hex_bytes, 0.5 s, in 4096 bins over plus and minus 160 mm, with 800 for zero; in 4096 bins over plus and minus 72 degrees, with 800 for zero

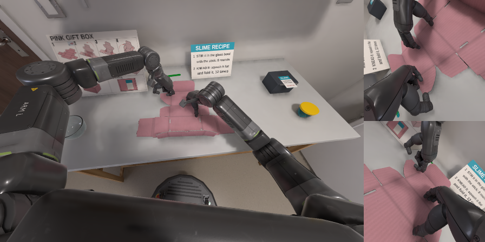R 52 511 402, 0 100 0, -35 0 94, 83, tips 14 -3 124, 21 96 126, 4 95 124, -13 98 122, -27 97 106. L -115 494 483, -40 91 10, -92 -39 -11, 20, tips 18 -24 103, 16 -75 108, 6 -44 74, -10 -40 66, -21 -39 60. Base. Head 6 54. Camera 1327, -1 85 53, 100 1 0

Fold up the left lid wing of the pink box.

8047FE7FE8008008001CB80080080080080080080080080080080080080080080082B80B9019C97DA7F0BC47F681B806800800800800800800800800800800800800800800800800800
